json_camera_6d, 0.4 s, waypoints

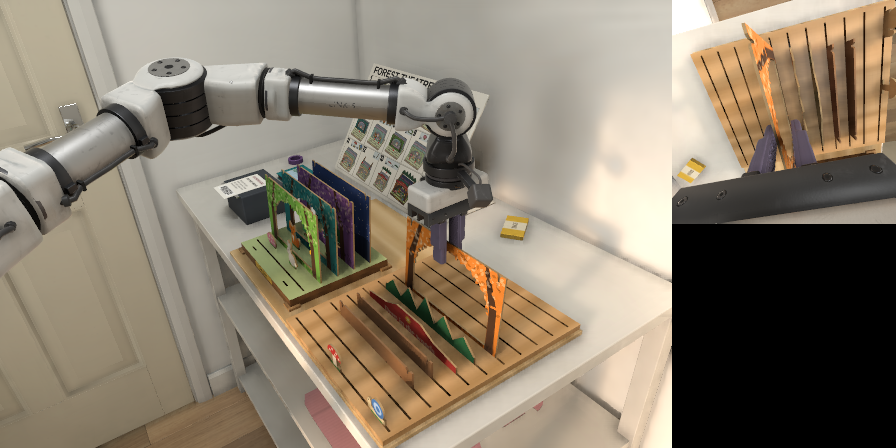R 170 41 778, 10 86 49, -86 32 -40, 20. Base. Camera 591, -9 -86 -50
{"arm": {"position": [0.170, 0.041, 0.778], "rotation": [0.503, 0.384, -0.775, -0.859, 0.324, -0.397], "gripper": 0.020}, "base": [0.000, 0.000, 0.000]}

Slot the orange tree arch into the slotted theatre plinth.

{"arm": {"position": [0.169, 0.038, 0.776], "rotation": [0.503, 0.383, -0.775, -0.859, 0.324, -0.397], "gripper": 0.000}, "base": [0.000, 0.000, 0.000]}
